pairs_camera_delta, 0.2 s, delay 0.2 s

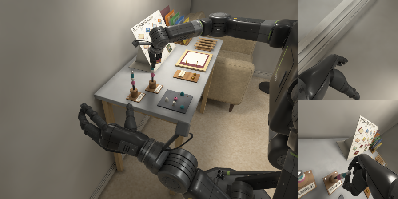R 18 -179 1023, 2 77 64, -13 -63 76, 7, tips 17 31 106, 18 62 108, 7 43 67, -10 41 59, -22 40 54. L -103 22 487, -41 -61 68, 86 -2 50, 96, tips 15 12 123, 21 -106 124, 4 -106 125, -13 -107 122, -28 -104 102. Base. Camera 662, -2 -77 -64

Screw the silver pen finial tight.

R: position x=-1 y=+0 z=+1 rotation rx=-1.0 ry=-36.1 rz=-29.9 grip=+1 thumb thumb_x=+0 thumb_y=+1 thumb_z=+0 index index_x=+0 index_y=+0 index_z=+0 middle middle_x=-1 middle_y=+0 middle_z=+7 ring ring_x=+0 ring_y=+0 ring_z=+6 little little_x=+1 little_y=-1 little_z=+5 | L: position x=+0 y=+0 z=+0 | base forward=+0 left=+0 turn_left=+0.0
